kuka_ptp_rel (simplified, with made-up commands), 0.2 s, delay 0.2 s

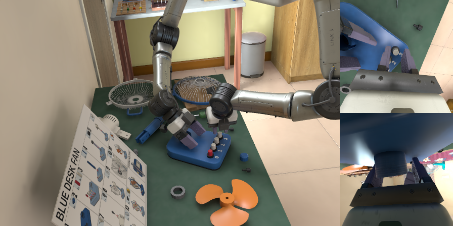R joints 18 19 -63 78 -106 61 93, 301 8 55, -35 62 -71, -87 -49 0, 70. L joints 18 31 -76 105 -137 66 -54, 223 45 81, -19 -32 -93, -86 51 0, 28. Torso joints 569. Base. Camera 898 770 812, -45 -70 -55, -80 59 -9

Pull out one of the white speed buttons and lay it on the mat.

R: GRIP(69.7)
L: PTP_REL {A1 -0.18, A2 -0.31, A3 -0.15, A4 -0.75, A5 -0.18, A6 -0.48, A7 -0.21}
L: GRIP(0.0)
